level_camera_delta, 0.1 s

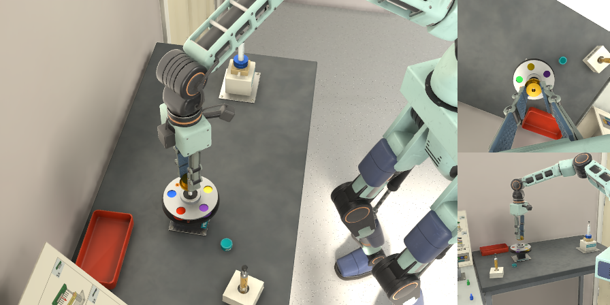R -76 958 729, -1 100 0, 51 0 -86, 31. Camera 1105, 1 77 64, 100 -1 0

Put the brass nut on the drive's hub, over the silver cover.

R500517499500500500495
